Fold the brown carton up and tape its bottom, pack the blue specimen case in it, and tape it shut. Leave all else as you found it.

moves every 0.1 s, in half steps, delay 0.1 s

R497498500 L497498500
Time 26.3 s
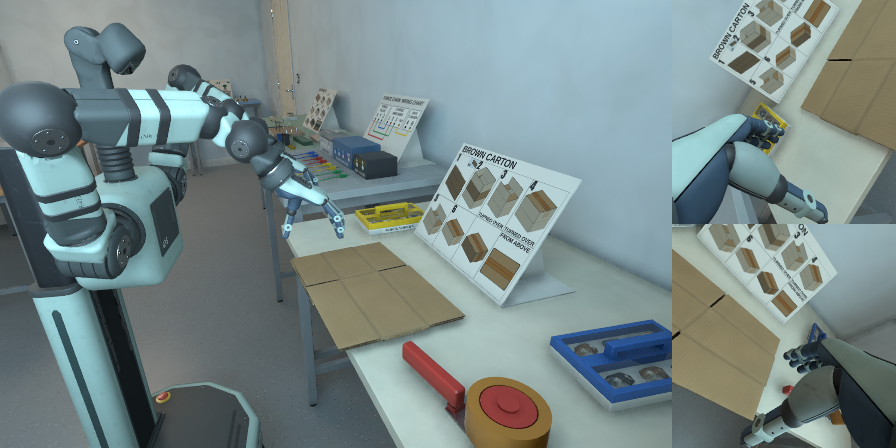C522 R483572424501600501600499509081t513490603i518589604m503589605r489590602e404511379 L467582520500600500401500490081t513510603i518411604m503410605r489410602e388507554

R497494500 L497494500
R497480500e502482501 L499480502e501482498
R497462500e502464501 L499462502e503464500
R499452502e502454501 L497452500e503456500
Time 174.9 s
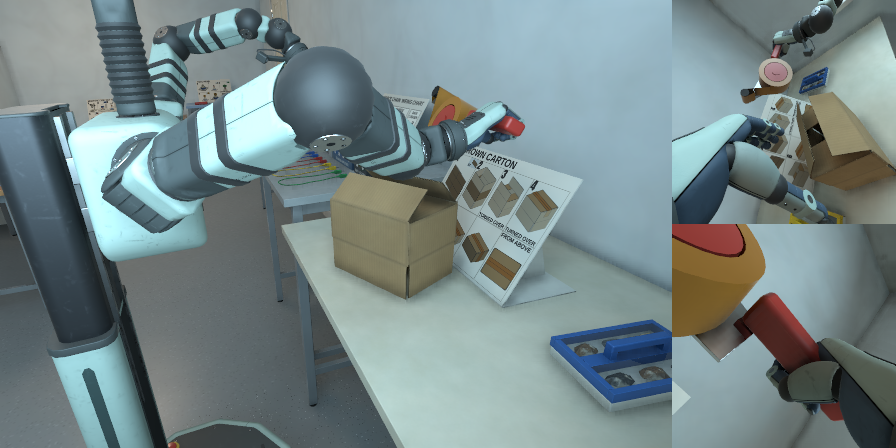C522 R573533423587546517545411510000t530552587i516528567m504527561r492526563e493507348 L485522510510599494413512547081t513510603i518411604m503411605r489410602e390484535

Rr500510474 B505486554
Ri501509476r500510475 B506484562
B506482568
Ri501509475 B507481573
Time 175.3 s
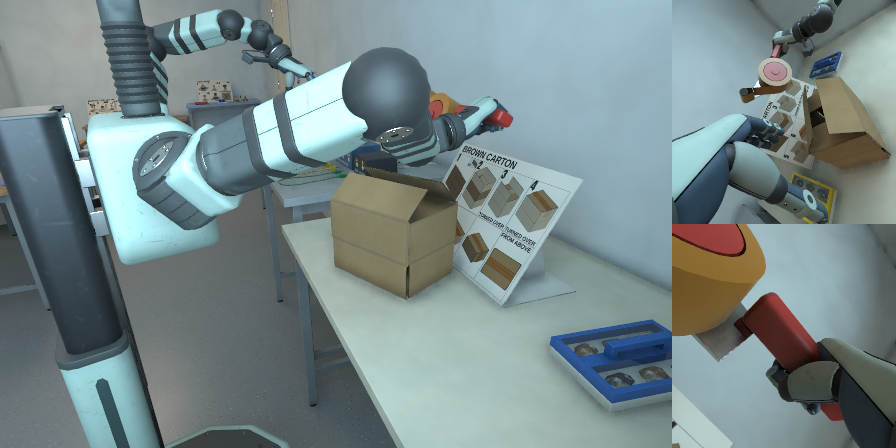C522 R575533448582547532544412517000t530552587i516527567m505527561r493526563e508507359 L475522519511599496406512532081t513510603i518411604m503411605r489410602e377484528

R497496497506500502500m500512486 B508481576
B508481576
B507481575
B507482570
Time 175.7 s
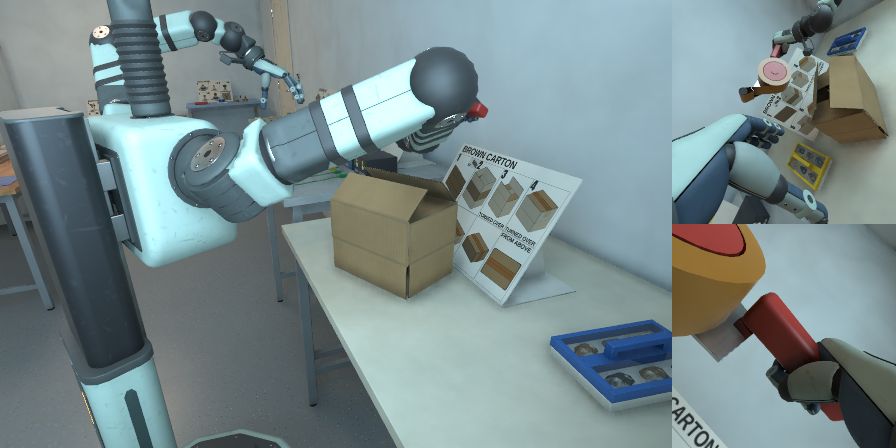C522 R572533481573547550539412526000t530552587i516527567m505527561r493526563e526507379 L458522527512599499401512510081t513510603i518411604m503411605r489410602e361484515

B506484563
Rm500513487 B505486555
Rr499510475 B504489545
B503491533
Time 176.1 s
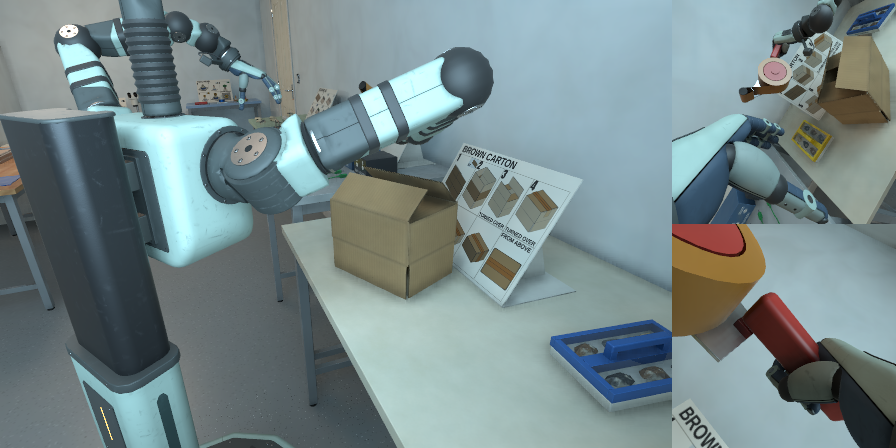C522 R564533507563547562534412533000t530552587i516527567m505527561r493526563e538507399 L443522531512599501401512492081t513510603i518411604m503411605r489410602e350484500

B502494521
B501498509
Rm500513487
hold
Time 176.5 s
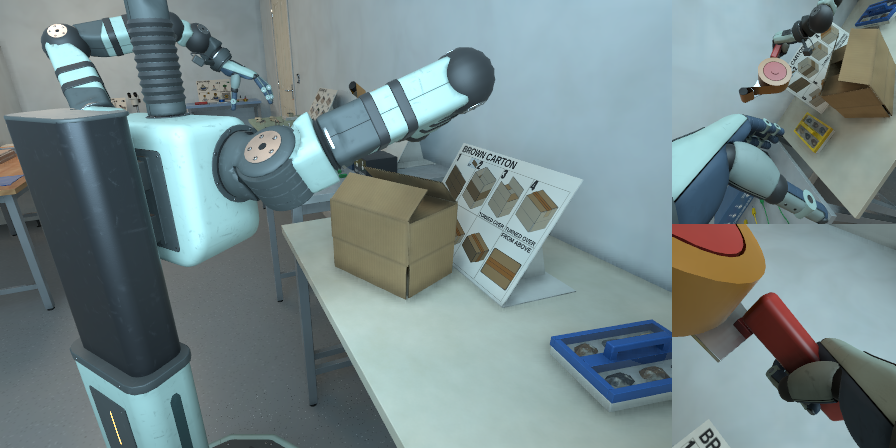C522 R561533514559547566532412534000t530552587i516527567m505527561r492526563e541507407 L439522532511599502402512486081t513510603i518411604m503411605r489410602e346484495

Rm500513488
hold
hold
R507490477501500496500 L518504489e516498512
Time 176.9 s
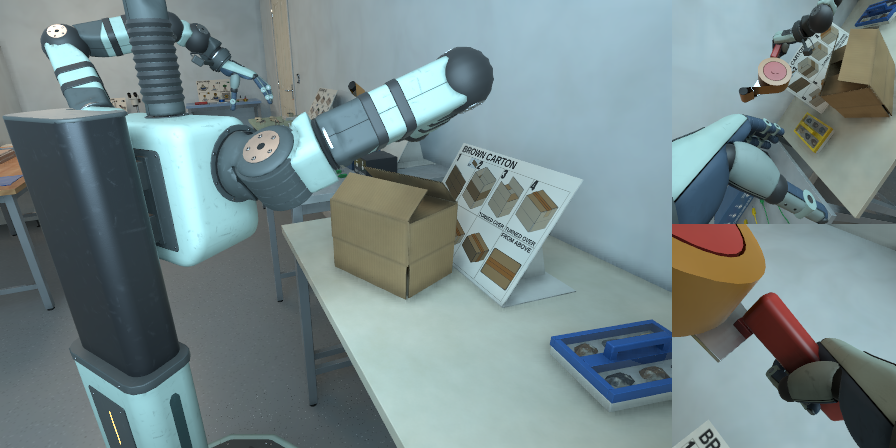C522 R560533514559547566532412534000t530552587i516527567m504527562r492526563e541507407 L439522532512599502402512487081t513510603i518411604m503411605r489410602e346484495

R514480454499498489500 L541510480500502503500e533498523
R524468425499496480500 L566516470e553496533
R532464406500496473500r500510475e498494424 L585518461500502503500e570486530
R537460397500498470500m500514488e498510408 L594520457499502504500e582478522
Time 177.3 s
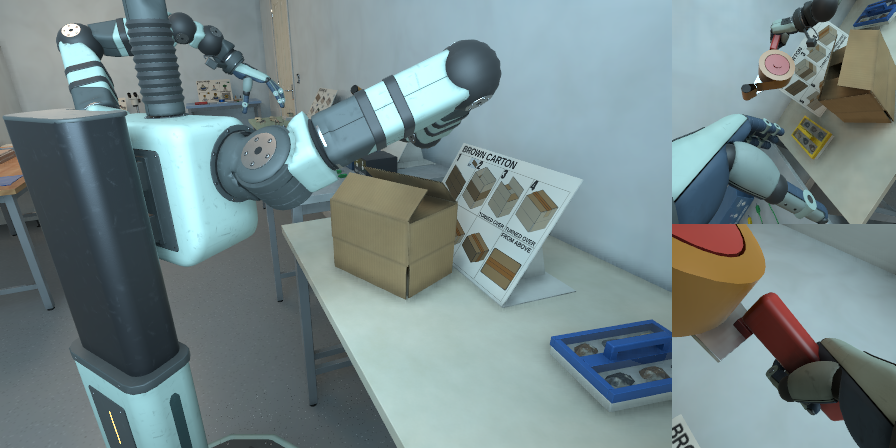C522 R564528503563540566520409537000t530552587i516527567m504527562r492526563e541505399 L450525528510600501401510488081t513510603i518411604m503411605r489410602e352484499

R536462401498498472500 L590520459499502504500e586478514
R525470426497498479500 L566516470500502503500
R511480454499498489500m501514489 L538510481
R504484469501498493500e496536459 L523506489
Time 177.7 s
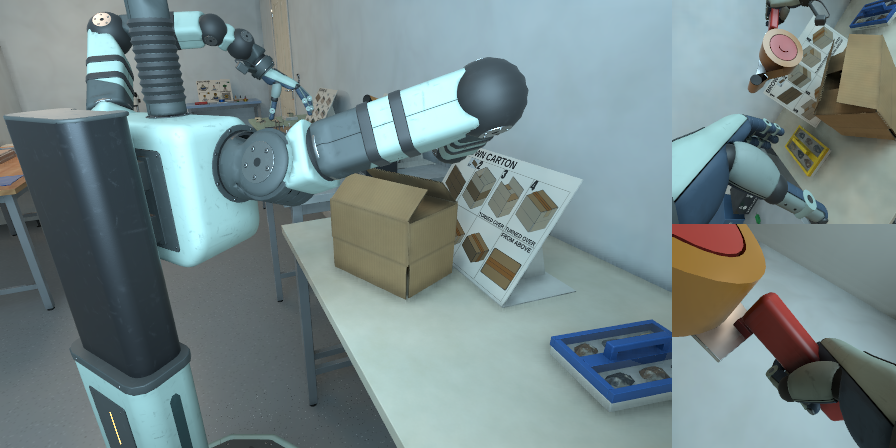C522 R572521485569529567501408539000t530552587i516527567m504527562r492526563e540510378 L467529520506600501401506489081t513510603i518411604m503411605r489410602e368479502

R504484471501500493500e498550460 L521506492500500500500
R507486471501500493500m500514489e500576455 L525506490
R508486470501498493500e499628456 L529506485500502500500
R510480458501498490500e486670464 L537508482499502502500
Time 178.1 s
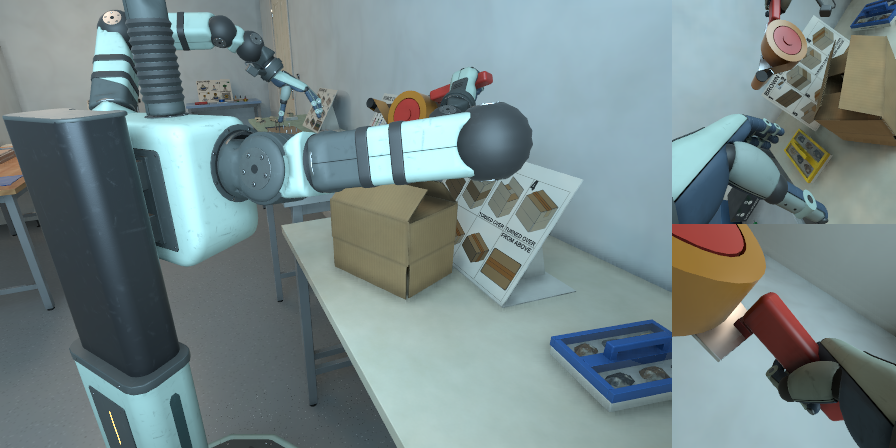C522 R573519480570524567493409540000t530552587i516527567m505527562r493526563e539522368 L473531518506600501401506489081t513510603i518411604m503411605r489410602e375478502

R518474441499498483500e471650469 L551512476500502503500
R522470426499496480500e464590468 L562514472500502503500
R526468416499496477500e463546460 L574518467500502503500
R528460408497496473500e465520458 L584520462499502504500
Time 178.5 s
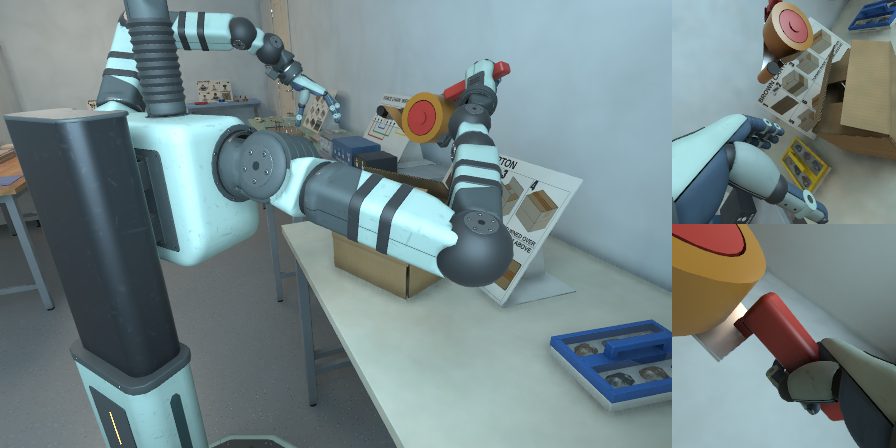C522 R579514467572515568479411542000t530552587i516527567m505527562r493526563e534552360 L486534513503600500400503491081t513510603i518411604m503411605r489410602e386477502

R531458405495496472500e469514465 L587526459499502504500
R529460406495496469500r499510475 L584532459500502503500
R519468421488496468500m500515490 L574546456
R506476439480498469500 L561558452500500500500
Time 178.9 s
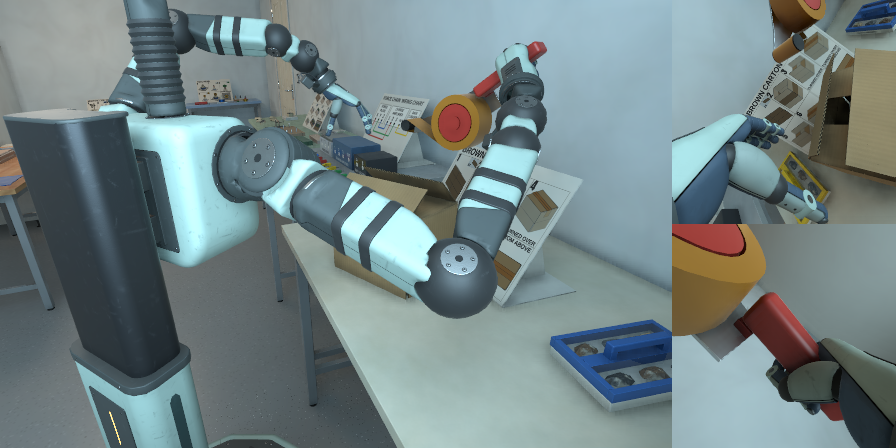C522 R586506446572501570458422545000t530552587i516527567m505527562r492526563e527557353 L505541504500600500400500493081t513510603i518411604m503411605r489410602e407480498

R496486454472500468500 L548568452
R489494464465500467500 L539570452
R484506475467500471500 L529568461
R483522485471500475500 L516562476
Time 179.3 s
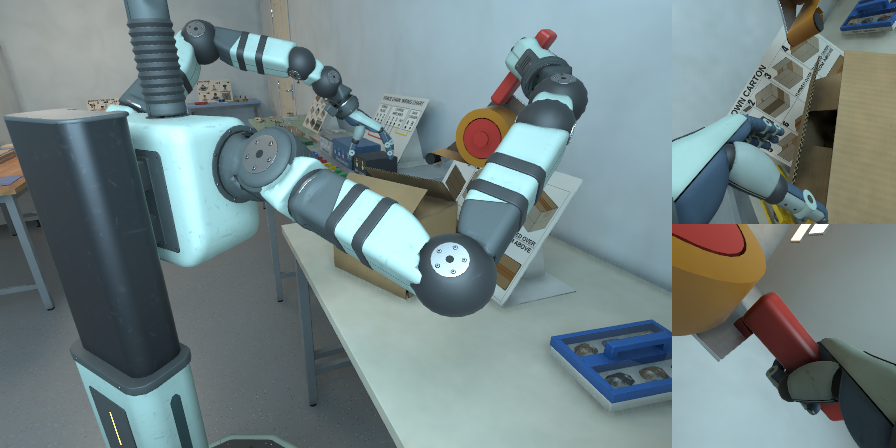C522 R586505437571500570440448560000t530552587i516527567m505527562r492526563e525554349 L516556494500600500400500493081t513510603i518411604m503411605r489410602e421486495

R483544498479500481500m499515490 L505556488
R481564510486500488500 L500550497
R480578517491500492500 L496550499e517530515
R480582520491500495500 L494552500
